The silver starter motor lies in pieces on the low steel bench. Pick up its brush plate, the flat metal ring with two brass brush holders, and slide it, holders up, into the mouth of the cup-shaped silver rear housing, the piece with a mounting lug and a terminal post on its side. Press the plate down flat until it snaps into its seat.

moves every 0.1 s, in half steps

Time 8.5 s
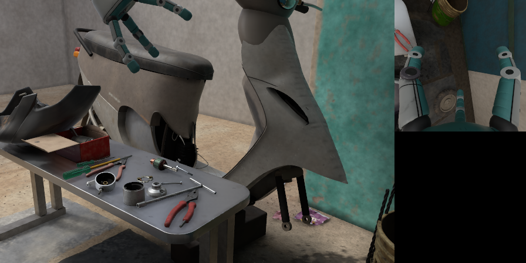C518 R485514417571570494520472406119t500431623i559534623m441534623e392453425

hold
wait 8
R499504504498498501500t500501500i499500500m501500500
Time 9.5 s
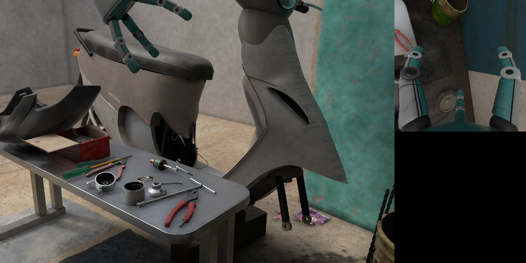C518 R485514417571570494520472406119t500431623i559534623m441534623e392453425

R494522525489482504500t500512500i490494500m510494500
R488544549477464506500
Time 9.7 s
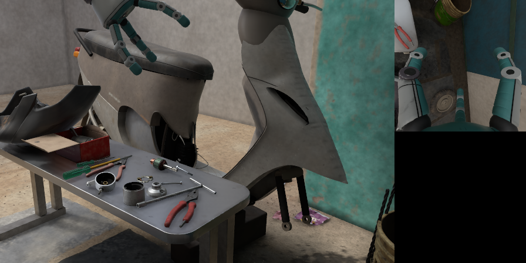C518 R484518421570571496529467410109t500439624i553531624m447531624e392453426

R484560567471452508500t500510499i491495499m509495499
R481568577467444509500t500506499i491495499m509495499
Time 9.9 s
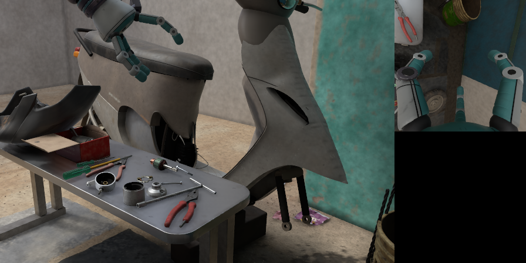C518 R483523426569572499541460418099t500444623i549528623m451528623e393454427

R480570581467442508500t500506500i490494500m510494500
R480570581468440505500t500505500i489494499m511494499
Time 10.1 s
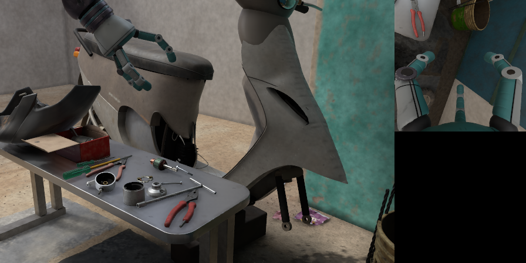C518 R480532436566575506562450440085t500448623i542524623m458524623e396455428

R480568581468440505500t500506500i489494495m511494495
R481568583467440503500t500507500i489494491m511494491
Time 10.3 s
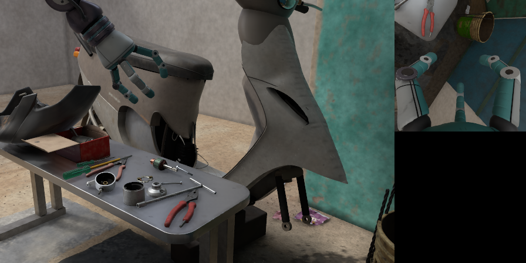C518 R478540444563577511574445462071t500452623i534520620m466520620e400456430

R479568584469438502500t500508499i489494490m511494490
R478568582469438502500t500509496i490494493m510494493
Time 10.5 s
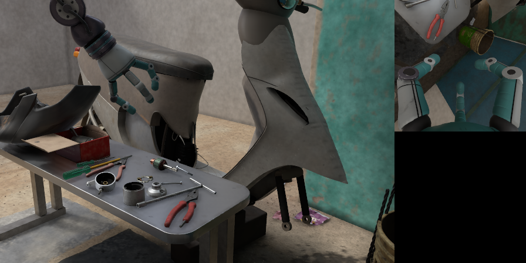C518 R475547453559579515581442487057t500457622i527516614m473516614e405458434

R478568582470438500500t500509493i491495496m509495496
R478568582471438497500t500510491i492495499m508495499
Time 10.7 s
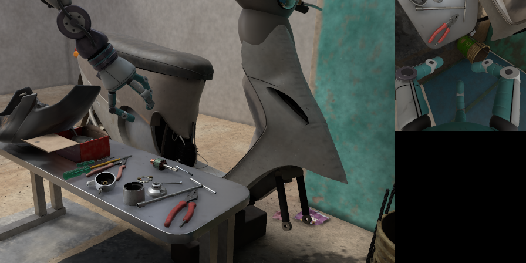C518 R474553459556580519581442506047t500462619i523513612m477513612e409461438

R478568582471438497500t500511492i495497499m505497499
R478568582471438497500t500509495i495497500m505497500
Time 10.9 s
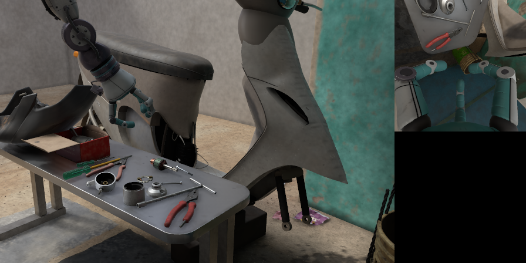C518 R471562469551583523574444537035t500471612i519511611m481511611e414464443

R479568584473438497500t500507498
R479570584474438499500t500505499i498499500m502499500
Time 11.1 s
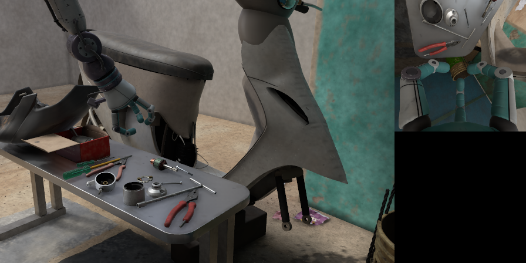C518 R469570478547585526562448558029t500475611i516509611m484509611e418469449

R482576587473440501500t500505500
R487580589472442506500t500504500i498499499m502499499
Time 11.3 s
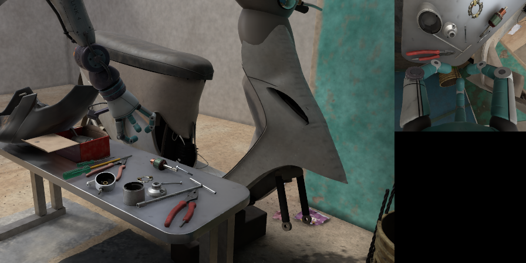C518 R467578487540588526548456576026t500478611i516509611m484509611e422475456

R495584589471448513500t500507497i492496495m508496495
R501584587473454518500t500502499i498499499m502499499
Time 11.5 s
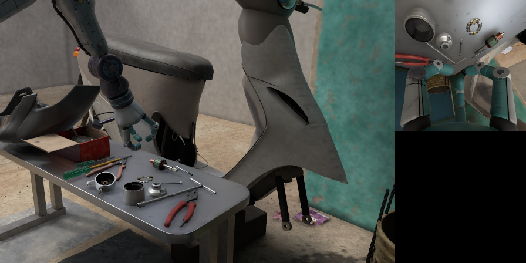C518 R467585494533591524537464586021t500480610i514508610m486508610e425484463

R508576576476466521500t500501501i502501501m498501501
R511562562478478521500
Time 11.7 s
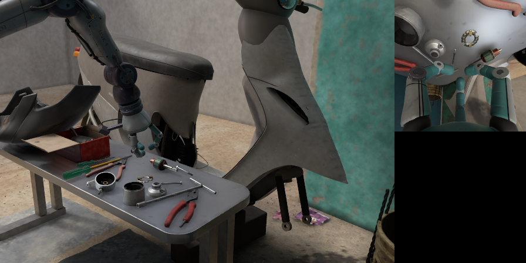C518 R468594502522596518527476593019t500481610i513508610m487508610e428494469

R510548545483486519500
R506538534488490513500
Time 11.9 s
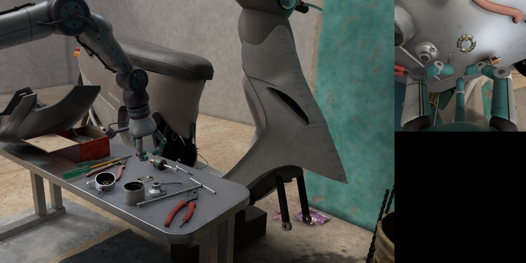C518 R469601508513599511523486596023t500481611i515509611m485509611e430504473

R505528526491492510500
R504520518492494507500
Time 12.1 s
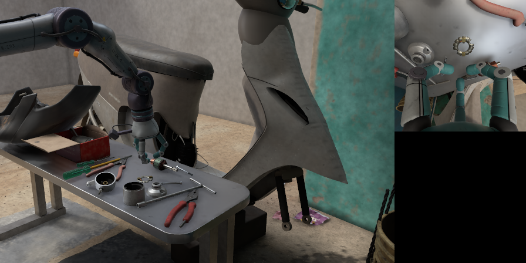C518 R469604511509599508520491597023t500481611i515509611m485509611e430511475

R505514513496496506500
R503510509497496503500
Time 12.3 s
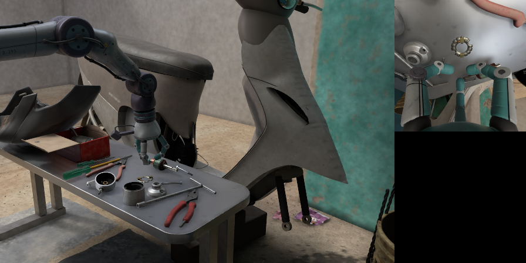C518 R469605512507600506519493598023t500481611i516509611m485509611e431515476

R501506504
hold
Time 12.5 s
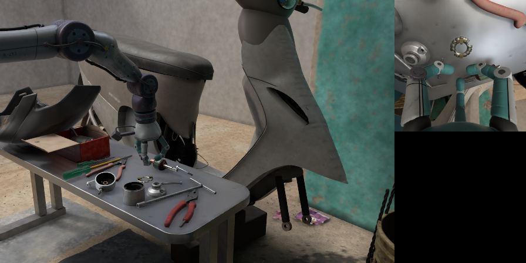C518 R469606512506600506518493598023t500481611i516509611m485509611e431517476

hold
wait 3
R499498498
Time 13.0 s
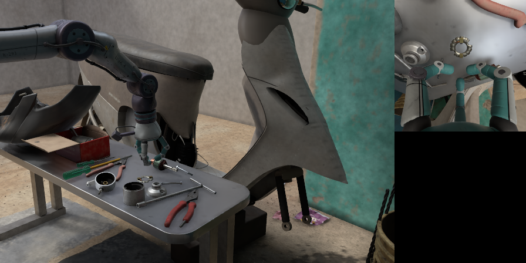C518 R469606512507600506518493598023t500481611i516509611m485509611e431517476

hold
R499498498
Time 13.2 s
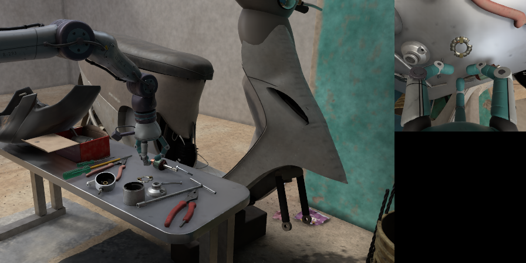C518 R469606512507600506518493598023t500481611i516509611m485509611e431517476

hold
hold
R500516500
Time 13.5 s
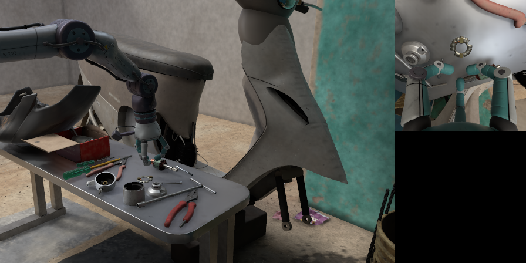C518 R469606512507600506518493598023t500481611i516509611m485509611e431517476

R499534503
R499540503
